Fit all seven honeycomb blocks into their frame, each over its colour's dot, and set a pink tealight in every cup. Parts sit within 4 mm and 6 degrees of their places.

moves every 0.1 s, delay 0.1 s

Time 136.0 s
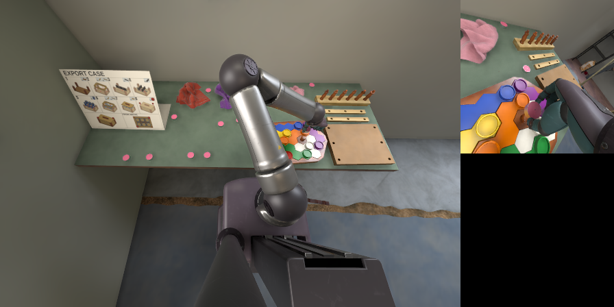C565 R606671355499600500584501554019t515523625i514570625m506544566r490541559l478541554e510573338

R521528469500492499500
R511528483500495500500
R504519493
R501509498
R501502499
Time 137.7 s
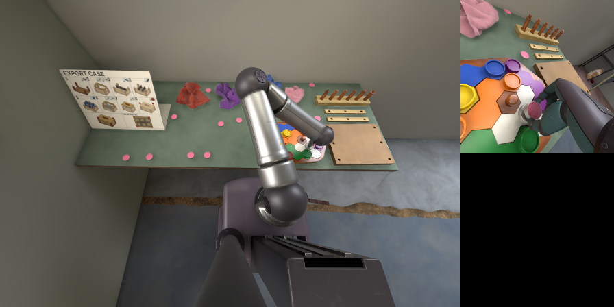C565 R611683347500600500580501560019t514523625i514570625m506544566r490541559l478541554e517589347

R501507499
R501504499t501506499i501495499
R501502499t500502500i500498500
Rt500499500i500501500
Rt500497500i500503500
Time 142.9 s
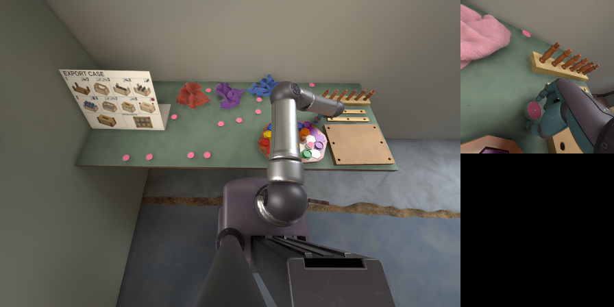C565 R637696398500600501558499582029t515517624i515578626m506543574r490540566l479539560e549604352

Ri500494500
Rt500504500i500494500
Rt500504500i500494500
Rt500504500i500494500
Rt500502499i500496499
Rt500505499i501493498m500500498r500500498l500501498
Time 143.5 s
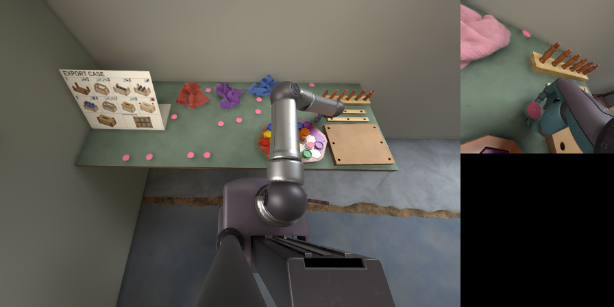C565 R637696398500600501558499582020t515522625i515570626m506543574r490540566l479539560e549604352

Rm500500497r500500497l501500497
Rt501508499i501493499m500500497
Rm500500497r500500497l500500497
Rm500500497r500500497
hold
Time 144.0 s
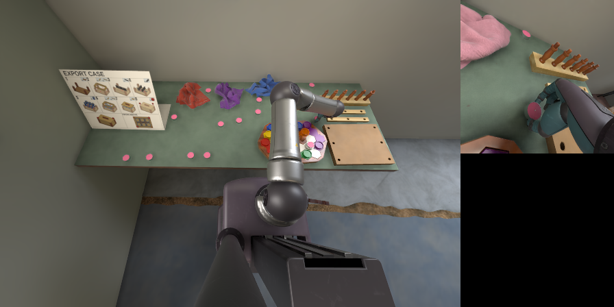C565 R637696398500600501558499582020t515522624i515569626m506543570r490540562l479539556e549604352

Rt501506499m500500497r500501498l500501498
R500497499
R500488499
R500476499m500501499r499501499e495488499
R499460496e491479498
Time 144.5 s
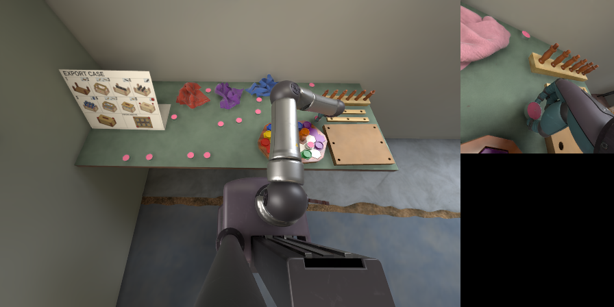C565 R637693398500600500558499582020t515522624i515569626m506544567r490541559l479540554e548602352

R498448491e488470496
R495444479e485461493
R493448467e483460491
R489459454e482463490
R487471445499500501500e484468490
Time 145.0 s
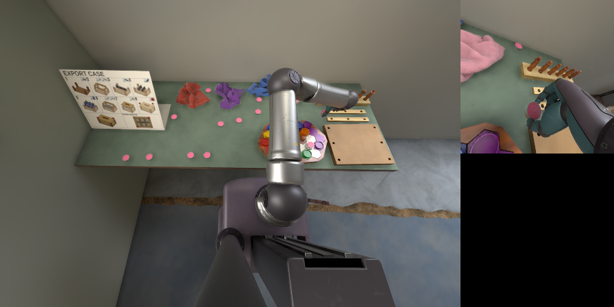C565 R634671386501600501558499582020t515522624i515569626m506544566r490541559l478540554e542587349

R485484440e486472490
R484493437e490478491
R484500436e493484493
R484506437e497490496
R485517441
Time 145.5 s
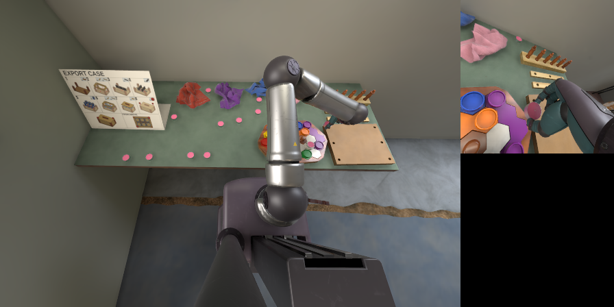C565 R627669360500600500558500582020t515522624i515569626m506544566r490541559l478540554e537578346

R487526447
R491532463
R495531479
R499522492
hold
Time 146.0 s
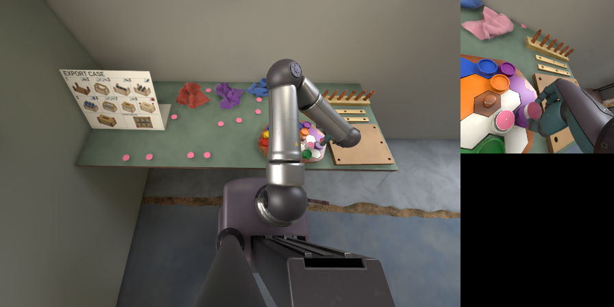C565 R624680348500600500558500582020t515522624i515569626m506544566r490541559l478540554e541583348

R500503499
R500500499
hold
R500500499
R501504500
R501509500
R501512500
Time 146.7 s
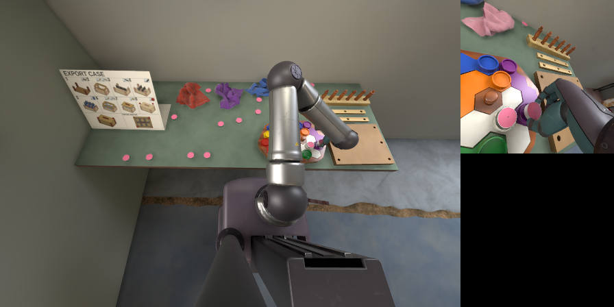C565 R624682348500600500558500582020t515522624i515569626m506544566r490541559l478540554e542584348

R501511499
R500508499t500507499
R500505499t500505499i501495499
Rt500502500i500498500
Rt500499500i500501500
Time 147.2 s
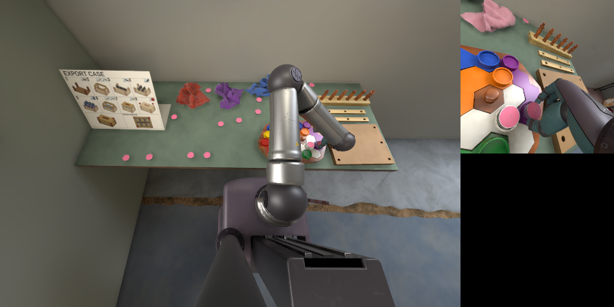C565 R625686348500600500558500582021t515521624i515569626m506544566r490541559l478540554e543587349

Rt500497500i500503500
Rt500495500i500505500
Rt500492500i500510500m500499504r500500502l500500502
Rt500497500m500499505r500500503
Ri500504500m500500506r500500504
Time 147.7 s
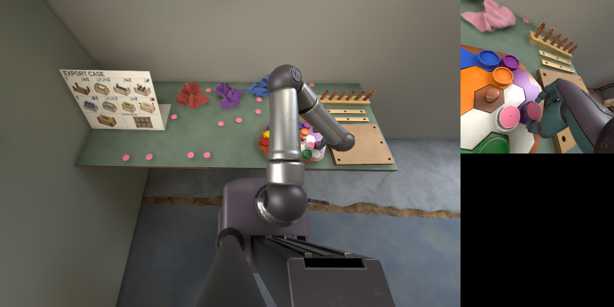C565 R624686348500600500558500582031t515515625i515577626m506544568r490541560l478540555e543587349

Rm500500504l500500502
Ri500498500m500500503r500500502
Rr500500502l500500502
hold
Rr500500502
Rr500499501l501500501
R500497500r500499501
R500487500500499500500
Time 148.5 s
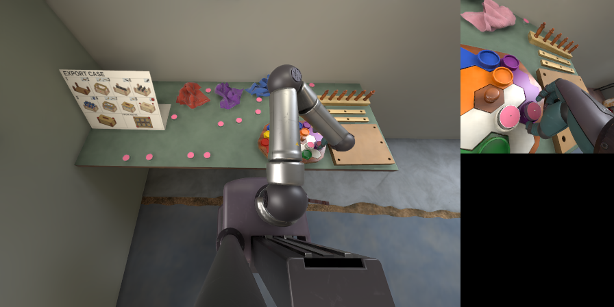C565 R624686348500600500558500582030t515516625i515578626m506543574r490541565l478540558e543587349

R498475501500498500500l500499501e490484495
R486466510500496500500
R472465521500493500500
R458472533500491500500
R451481538500490500500l501500500
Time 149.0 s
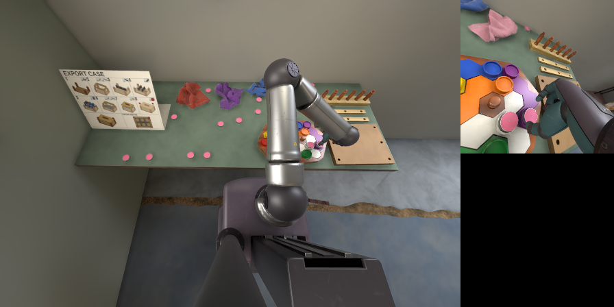C565 R617674354500600500552500585030t515516625i515578626m506543574r490540566l478539559e532577345

R447490541500489500500e452487486
R446494542500489500500e454492486
R446497542500489500500e458494485
R446499542501489500500e462496485
R446499542501489500500e466497485
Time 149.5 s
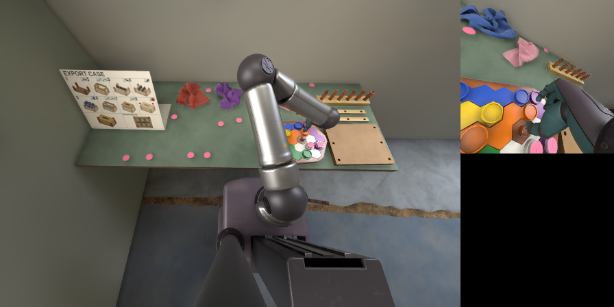C565 R597671371500600499539500592030t515516625i515578626m506543574r490540566l479539559e513573339

R446500542500489500500e468498485
R446499542500489501500e472499486
R447500542500489501500
R447501542501489500500
R447503542501489500500
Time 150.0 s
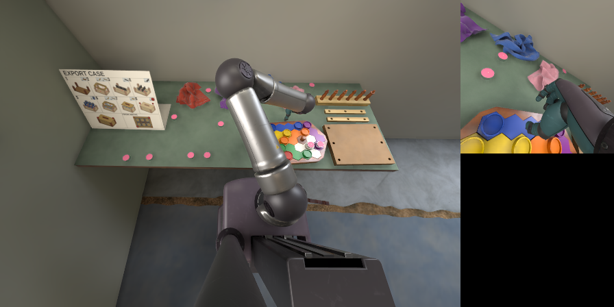C565 R574671389500600500524501597030t515516625i515578626m506543574r490540566l479539559e501573333

R447507542501489500500
R448513541500489500500e485515499
R452523538500489500500e487524505
R459533532500490500500e491531510
R472538522501492501500e495532512
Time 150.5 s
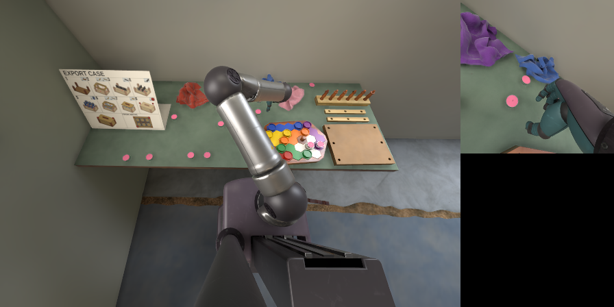C565 R552677407501600500507500600030t515516625i515578626m506543574r490540566l479539559e495579333

R486537511
R496525503501498500500
R500512500
hold
hold
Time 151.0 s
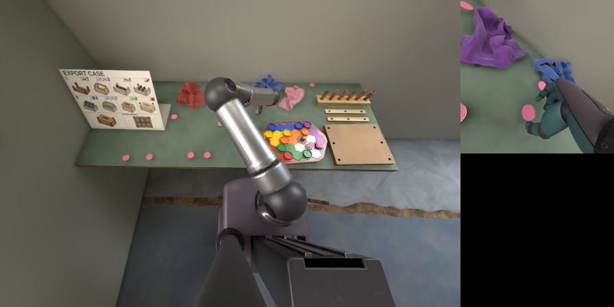C565 R546688412500600500501500600030t515516625i515578626m506543574r490540566l479539559e495587336

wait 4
R502499498
hold
hold
hold
R501505500500500501500
R501512501
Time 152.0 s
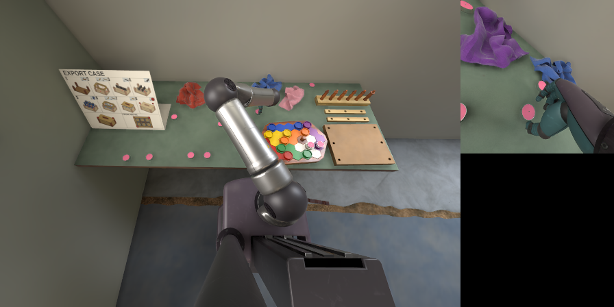C565 R546689412500600500502500600030t515516625i515578626m506543574r490540566l479539559e495587336

R501518501
R501519501
R501514500
R501509499
R500504499
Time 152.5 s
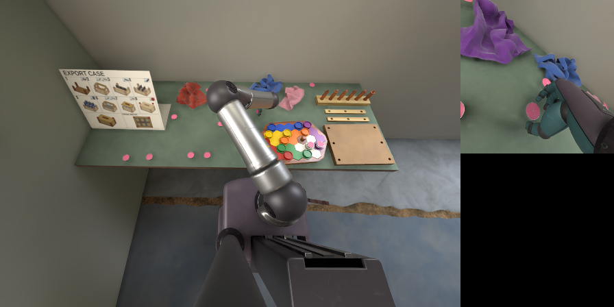C565 R546695412500600500502500600030t515516625i515578626m506543574r490540566l479539559e496592338

hold
hold
Rt500505500i500494500
hold
Rt500505500i500493500
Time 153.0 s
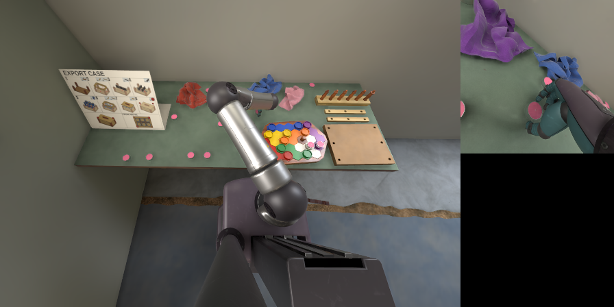C565 R546696412500600500502500600025t515519625i515574626m506543574r490540566l479539559e495592338

Rt500504500i500493500
Rt500504500i500493500
Rt500500499i500497499
Rt500505499i501494498m500500499r500500499l500500499
Rt500506499i501494498m500500497r500500497l500500497
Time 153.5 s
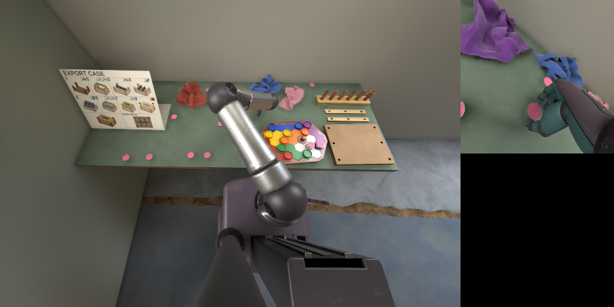C565 R546696412500600500502500600022t515520624i515569626m506543574r490540566l479539559e495592338

Rt500508499
Rm500500497r500500497
Rt500506499m500500497r500500497l501501498
Rt501506499m500500497l501501498
hold
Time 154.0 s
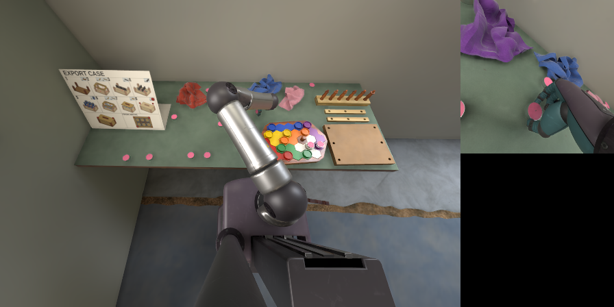C565 R546696412500600500502500600020t515521624i515569625m507544569r490540561l479540555e495592338

Rm500500498r500501498l500500498
R501497499
R501488499
R502475499
R505459497500499500500e501472491
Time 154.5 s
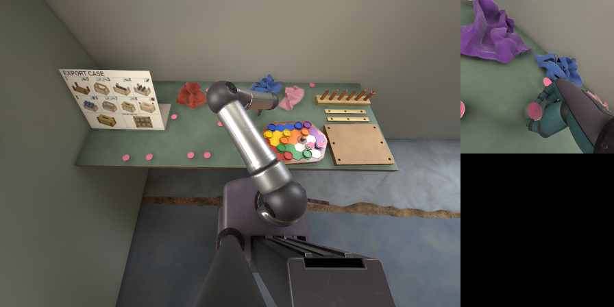C565 R546691412500600500501500600020t515521624i515569625m507544567r490541559l479540553e496590337

R511448493500498500500e503466489
R521446486500496500500e509464490
R532452478499496500500e515467493
R543463472499496501500e521474499
R549472468500496501500
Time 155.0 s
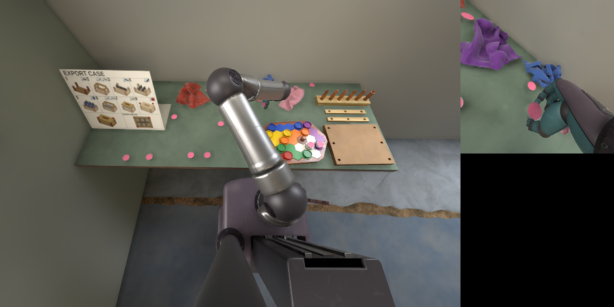C565 R556673406500600500497500600020t516521624i515569625m507544567r490541559l479540553e499576334

R553482465500496500500
R554489464500496500500
R555494463500496500500e535496513
R555498463500496500500e538501515
R555500463500495500500e541504516
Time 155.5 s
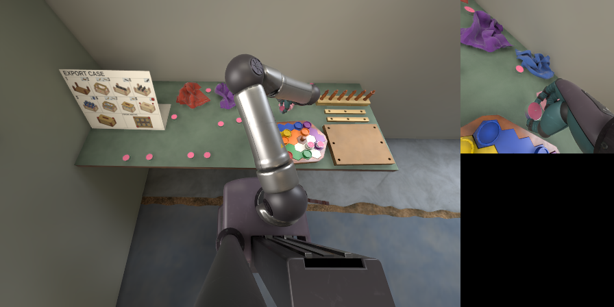C565 R578668391500600500491500600020t516521624i515569625m507544567r490541559l479540553e513572338

R555502463500495500500e545505515
R555505463500496500500e548508515
R554509464499496500500e550512514
R552517466499496500500e551517514
R547525469500496500500e550522513
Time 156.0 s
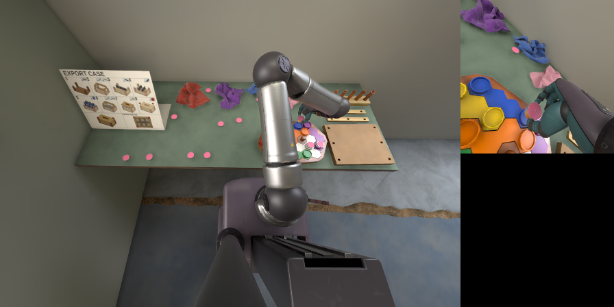C565 R601671376500600500484500599020t516521624i515569625m507544567r490541559l479540553e533575344

R533530477e539524511
R518530486e526521508
R506521495e512515505
R501511498
R500503499500500500500
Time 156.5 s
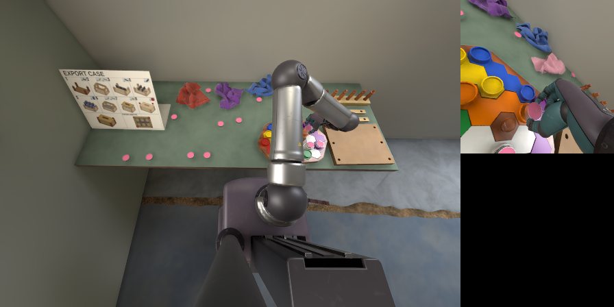C565 R609681370500600500482500598020t516521624i515569625m507544567r490541559l479540553e544583348

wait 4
R500499500
hold
hold
R500504500
R499508500
R499511500
R499510500
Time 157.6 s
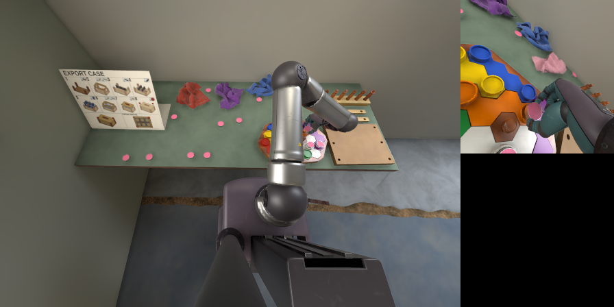C565 R609683370500600500482500598020t516521624i515569625m507544567r490541559l479540553e545584348

R500507500
R500505500t500504499i501496499
Rt500502500i500499500
Rt500499500i500501500
Rt500497500i500503500
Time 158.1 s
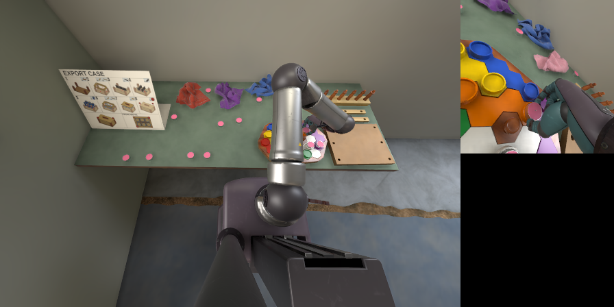C565 R609686370500600500482500598021t515521624i515570625m507544567r490541559l479540553e545586348

Rt500495500i500505500
Rt500493500i500508500m500500503r500500502l500500502
Rt500496500i500506500m500500505r500500503l500500503
Rt500499500m500500506r500500504
Rr500501503l500500503
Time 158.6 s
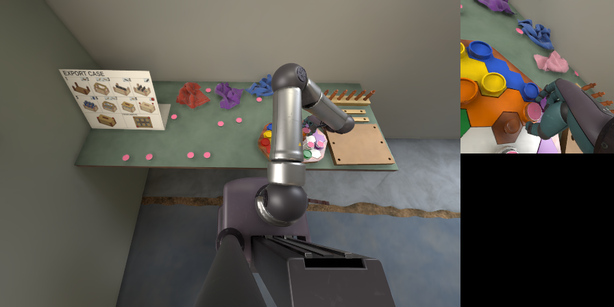C565 R609686370500600500482500598031t515514624i515577625m507543571r490541562l478540555e545586348

R500499499t500501500r500500502
Rm500500501r500500502
Rl500500501
Ri500501500
Rr500499501
R500498499l501499501
R500488499
R498476500e491487496
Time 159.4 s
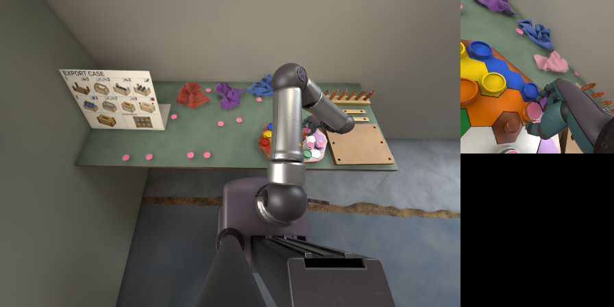C565 R609685370500600500482500598031t515515624i515578625m507543574r490540566l478540559e545585348

R485467504500499500500
R468465508
R451472512500498500500e452474487
R442481514500498500500e447477485
R437489515500498500500e446483483
